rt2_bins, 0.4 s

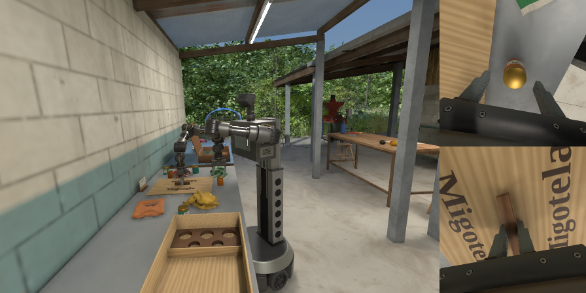R 554 -222 28, 0 0 -100, -44 -90 0, 18. L 294 -85 88, 0 -1 -100, -90 44 -1, 78. Base. Camera 930 1303 602, -42 -89 -19, -90 43 -5

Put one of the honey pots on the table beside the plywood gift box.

0 128 128 128 128 128 128 255 128 129 96 128 128 128 74 128 128 128
